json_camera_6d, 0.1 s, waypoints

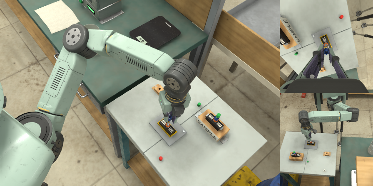R 104 82 864, -1 52 85, -96 22 -15, 13. Base. Camera 884, 1 -53 -85
{"arm": {"position": [0.104, 0.082, 0.864], "rotation": [0.268, 0.822, -0.502, -0.963, 0.223, -0.150], "gripper": 0.013}, "base": [0.000, 0.000, 0.000]}

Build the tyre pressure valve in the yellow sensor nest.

{"arm": {"position": [0.104, 0.085, 0.868], "rotation": [0.265, 0.822, -0.504, -0.964, 0.219, -0.149], "gripper": 0.000}, "base": [0.000, 0.000, 0.000]}
